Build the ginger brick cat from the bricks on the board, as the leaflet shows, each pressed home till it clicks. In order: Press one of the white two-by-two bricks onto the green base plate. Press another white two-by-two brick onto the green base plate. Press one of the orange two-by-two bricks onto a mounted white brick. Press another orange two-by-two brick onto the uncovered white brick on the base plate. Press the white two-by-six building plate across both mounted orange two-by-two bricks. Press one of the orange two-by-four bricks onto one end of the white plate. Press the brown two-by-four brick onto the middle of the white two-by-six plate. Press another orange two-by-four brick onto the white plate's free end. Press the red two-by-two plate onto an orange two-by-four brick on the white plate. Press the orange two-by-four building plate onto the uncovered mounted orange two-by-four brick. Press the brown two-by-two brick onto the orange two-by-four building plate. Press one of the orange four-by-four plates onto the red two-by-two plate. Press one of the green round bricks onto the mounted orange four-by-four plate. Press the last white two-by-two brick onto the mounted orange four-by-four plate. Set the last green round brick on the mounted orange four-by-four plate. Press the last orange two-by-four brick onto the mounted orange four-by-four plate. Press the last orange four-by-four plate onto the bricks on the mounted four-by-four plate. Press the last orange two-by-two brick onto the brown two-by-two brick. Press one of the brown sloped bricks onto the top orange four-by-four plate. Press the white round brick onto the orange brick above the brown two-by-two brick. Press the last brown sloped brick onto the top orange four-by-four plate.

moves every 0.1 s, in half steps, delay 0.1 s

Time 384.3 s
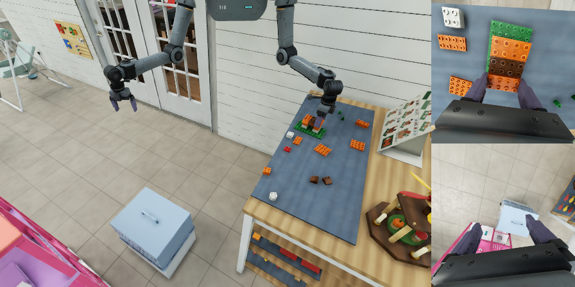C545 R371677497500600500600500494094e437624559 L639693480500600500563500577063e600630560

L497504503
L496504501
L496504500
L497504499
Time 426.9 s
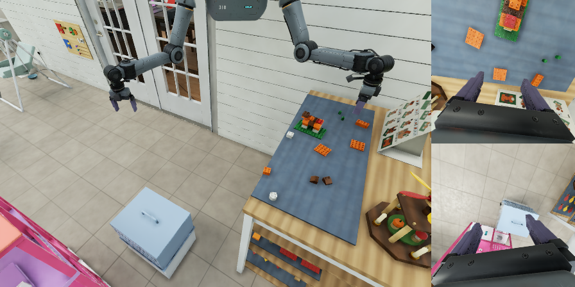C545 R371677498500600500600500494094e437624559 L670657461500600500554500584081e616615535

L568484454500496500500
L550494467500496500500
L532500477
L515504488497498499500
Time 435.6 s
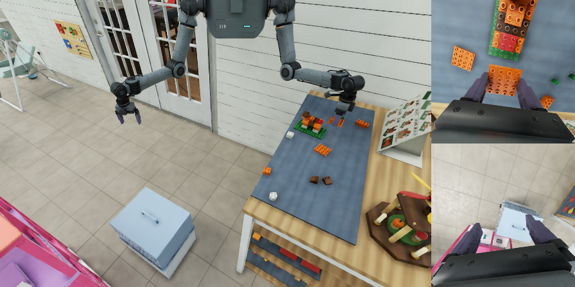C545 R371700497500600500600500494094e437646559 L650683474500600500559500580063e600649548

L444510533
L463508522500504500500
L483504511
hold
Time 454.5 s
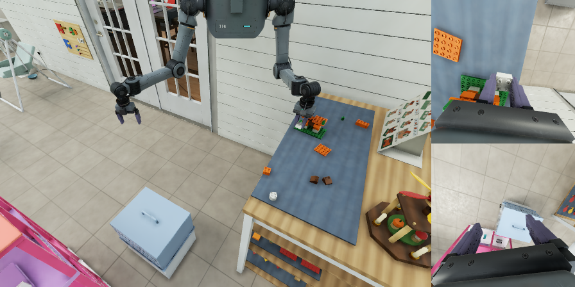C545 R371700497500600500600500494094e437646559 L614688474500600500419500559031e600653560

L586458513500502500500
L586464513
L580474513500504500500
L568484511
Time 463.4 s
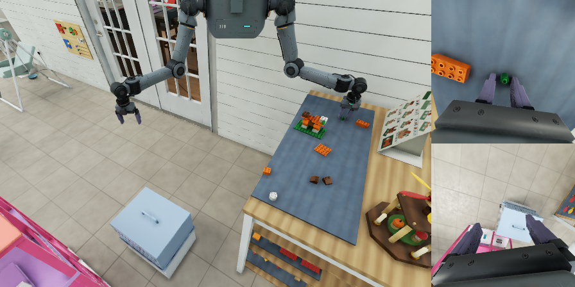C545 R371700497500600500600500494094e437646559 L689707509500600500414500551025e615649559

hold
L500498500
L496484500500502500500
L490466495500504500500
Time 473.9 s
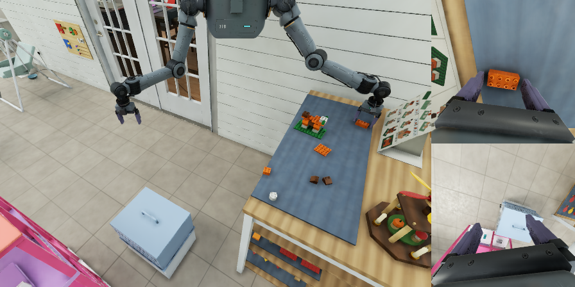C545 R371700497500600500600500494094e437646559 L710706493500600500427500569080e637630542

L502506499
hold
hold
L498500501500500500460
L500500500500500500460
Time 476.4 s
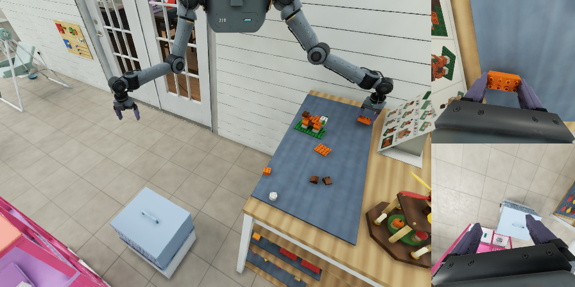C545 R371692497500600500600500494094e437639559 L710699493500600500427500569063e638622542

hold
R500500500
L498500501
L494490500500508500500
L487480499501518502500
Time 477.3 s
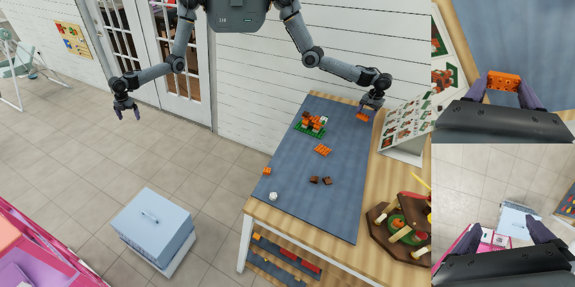C545 R371692498500600500600500494094e437639559 L702691492500600500447500585063e630630547

L433468493501534502500
L431472491500534500500
L428476490500536500500
L428478490501536502500
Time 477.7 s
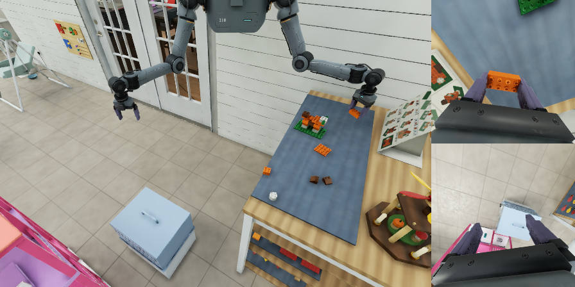C545 R371692498500600500600500494094e437639559 L687685490500600500472500596063e619637550

L428482490501534502500
L428484488500534500500
L428486490500536500500
L428486490501536502500
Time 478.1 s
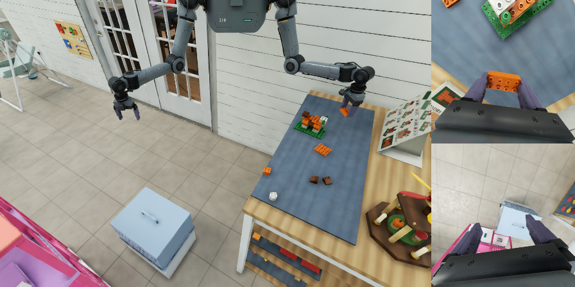C545 R371692498500600500600500494094e437639559 L671681488500600500498500600063e609641552

L426486489501534502500
L426488489500534500500
L426492491500534500500
L426492491501534502500
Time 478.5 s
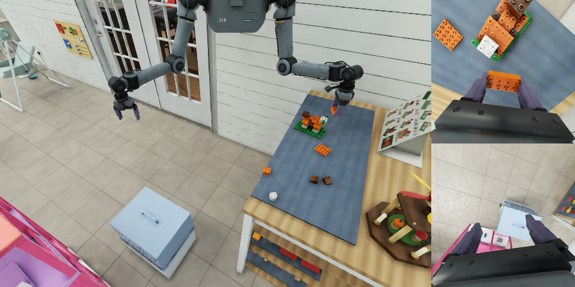C545 R371692498500600500600500494094e437639559 L654678486500600500525500597063e600644555

L430494489501534502500e458504501
L437496491500536500500e460504500
L447498494500536500500e468504501
L457500494501534502500
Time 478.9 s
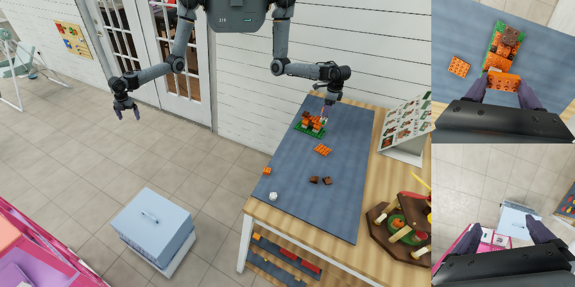C545 R371692498500600500600500494094e437639559 L640677484500600500550500587063e592645555

L469502497501526502500
L480504497500518500500
L489504500500510500500
hold
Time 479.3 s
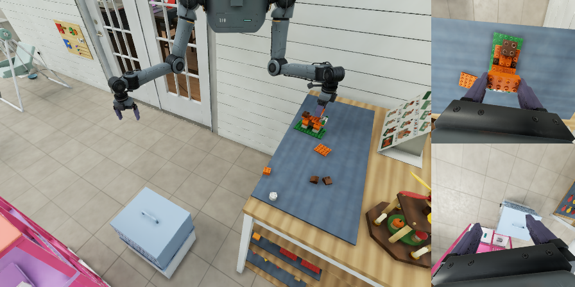C545 R371692498500600500600500494094e437639559 L635678483500600500563500578063e589645556

L500500500
hold
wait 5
L500508500
L501516502
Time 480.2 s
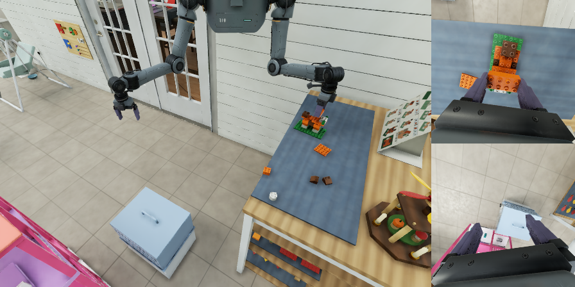C545 R371692498500600500600500494094e437639559 L635678483500600500562500578063e589645556

L501522502
L500526500
L502524499
L502518499
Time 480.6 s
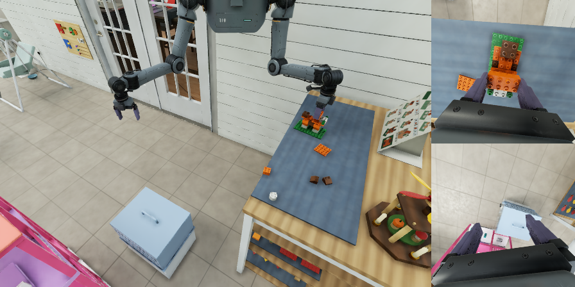C545 R371692498500600500600500494094e437639559 L635683484500600501562500578063e590646558

L502512499
L502508499
hold
hold
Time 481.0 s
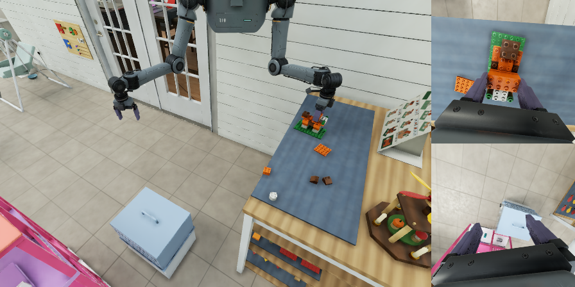C545 R371692498500600500600500494094e437639559 L636685483500600500563500578063e590646558

L501502502
L498502501
hold
L497502499
L499502498
L501502497
hold
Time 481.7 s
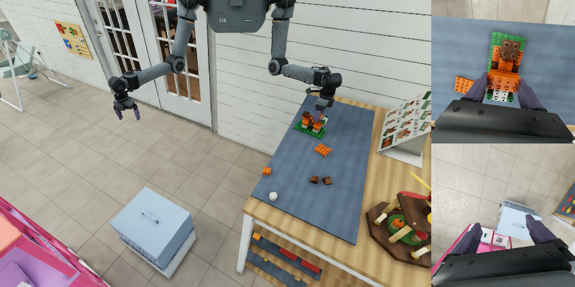C545 R371692498500600500600500494094e437639559 L636685483500600500563500578063e590646558

L502502499
hold
L500502500
L500504500
L500506500
L499512503
L498518505
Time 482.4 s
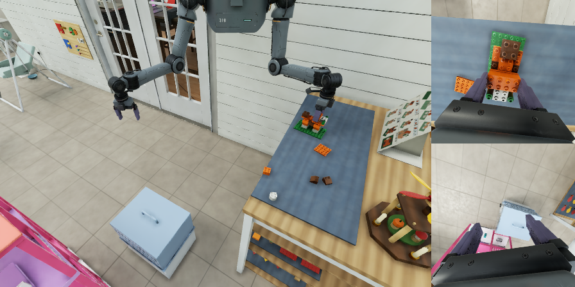C545 R371692497500600500600500494094e437639559 L636685483500600500563500578063e590646558

L498524505
L496530506
hold
hold
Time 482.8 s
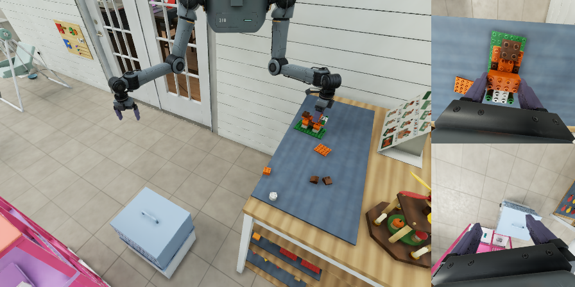C545 R371693497500600500600500494094e437639559 L636687483500600500563500578064e590646559

hold
L499510503
L500502500500500500513
L500500500
hold
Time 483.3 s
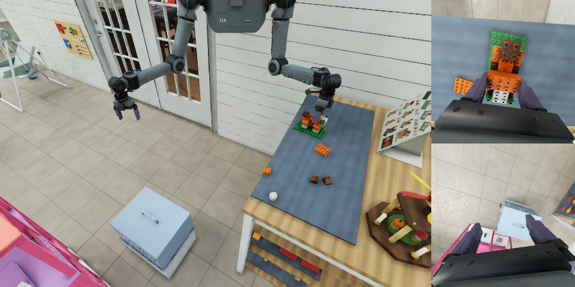C545 R371693498500600500600500494094e437639559 L636687483500600500563500578063e590646559

hold
hold
hold
L500496500
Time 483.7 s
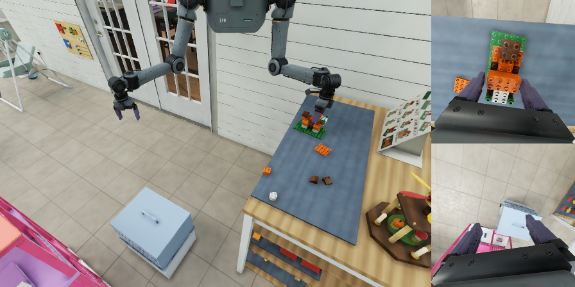C545 R371692498500600500600500494094e437639559 L636687483500600500563500578076e590646559

L500478500
L500462496
L500456483500502500500
L500460466502504499500
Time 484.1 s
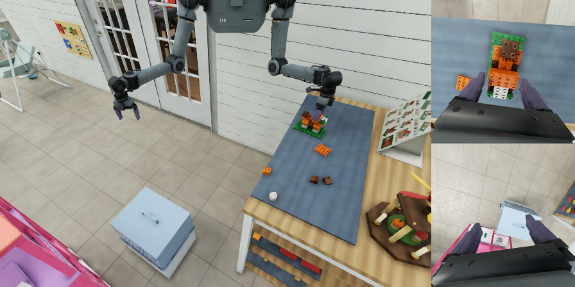C545 R371692498500600500600500494094e437639559 L636681483500600500563500578076e590645556

L502474435502506499500
L501490410500508500505
L501508397500510500500
L501528397500510500500
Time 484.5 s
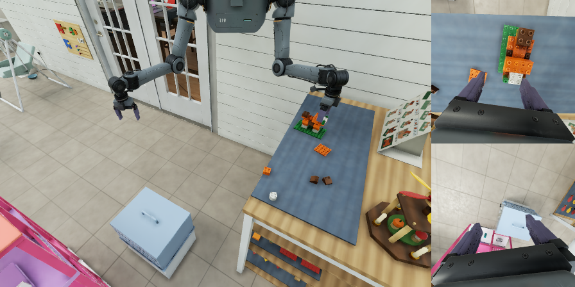C545 R371692497500600500600500494094e437639559 L636677467500600500567500574076e598640543

L502548406498508501500
L500564419498508501500
L499572441498510501500
L500570460498508501500
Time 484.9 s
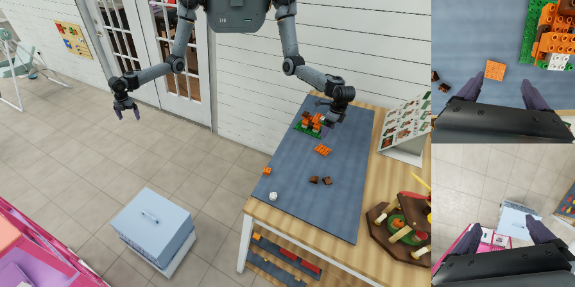C545 R371692497500600500600500494094e437639559 L636688448500600501572499570081e607631531

L499556479498506501500
L498540490
L499522496498502501500
hold
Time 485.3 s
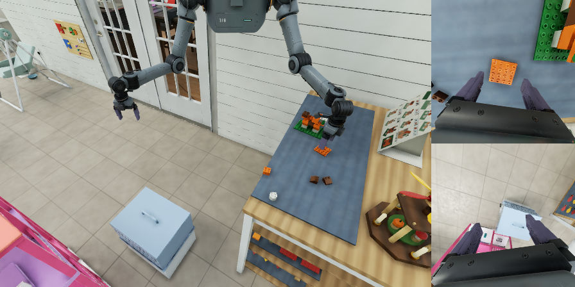C545 R371692498500600500600500494094e437639559 L636699444500600500574500567081e610628528

hold
hold
hold
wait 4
L498516501500502500500
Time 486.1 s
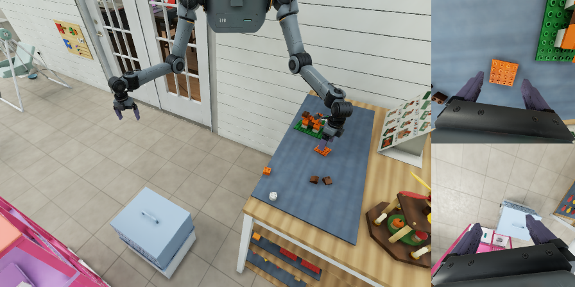C545 R371692498500600500600500494094e437639559 L636699443500600500574501567081e610628528

L496534501
L498538501
L500534500
L500524500
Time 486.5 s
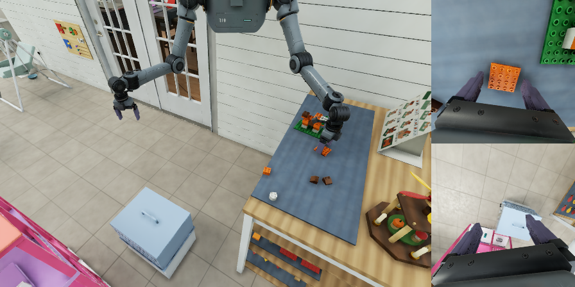C545 R371692498500600500600500494094e437639559 L636706443500600500575500566081e611626526

L500514500
hold
hold
L500500500500502500460
L498500501502502499460
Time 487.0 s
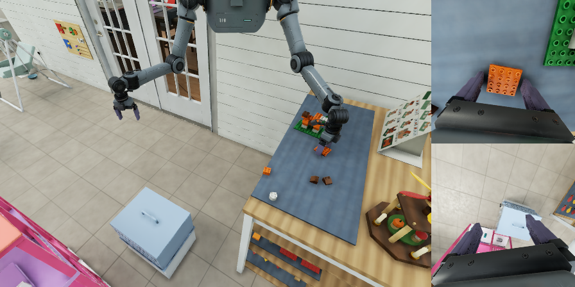C545 R371692498500600500600500494094e437639559 L636708443500600500575500566081e611626525

L498500501500500500460
L500500500
hold
L500500500500500500460
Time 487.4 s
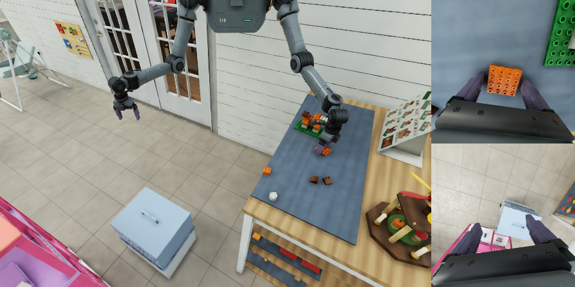C545 R371692498500600500600500494094e437639559 L636708444500600500575500566067e611626526

L499500498500500500460
L500500500500500500490
L500496500500500500490
L501482502500498500490
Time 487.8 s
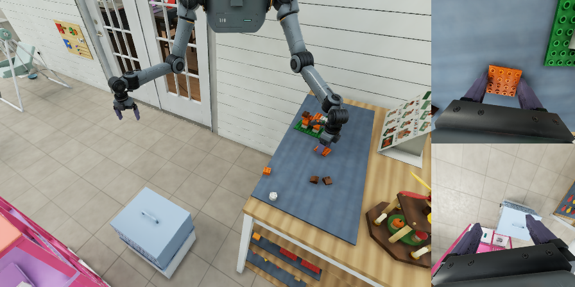C545 R371692497500600500600500494094e437639559 L636708444500600500575500566063e611626526

L499462503500496500500
L500440511502494499500
L501424521502492499500
L504418535500492500500
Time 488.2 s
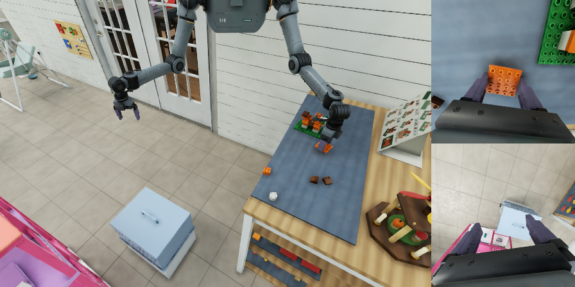C545 R371692498500600500600500494094e437639559 L636698445500600500573500568063e608631531

L505418547500492500500
L505430564502492499500
L507442576502492499500
L507460589503492501500e459528545
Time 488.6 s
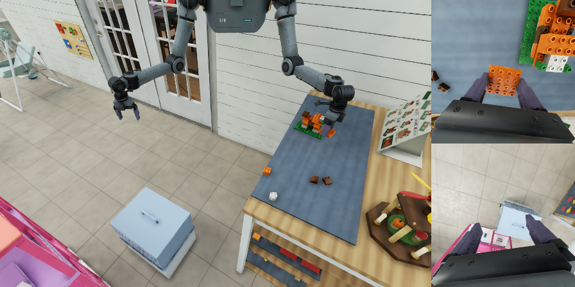C545 R371692497500600500600500494094e437639559 L637681457500600499569500573063e601638540

L508478591503492501500e458526547
L506494581502492499500e464524547
L506506568500494500500e473518542
L503512548500494500500
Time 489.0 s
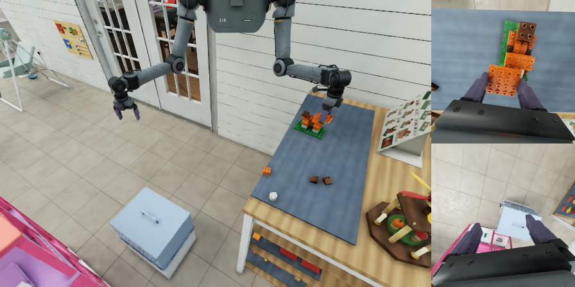C545 R371692498500600500600500494094e437639559 L638677475500600500564500577063e593643550

L502512529
L501508515
hold
hold
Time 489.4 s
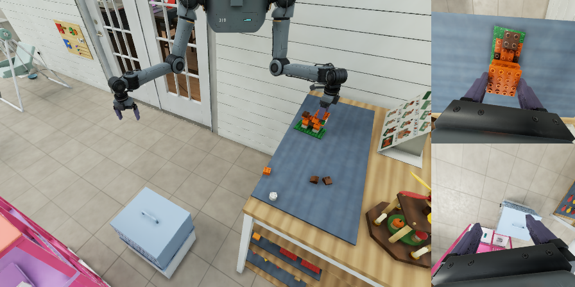C545 R371692498500600500600500494094e437639559 L639679481500600500563500578063e591644554

hold
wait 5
L500508500
L500516500501498502500
L500516500
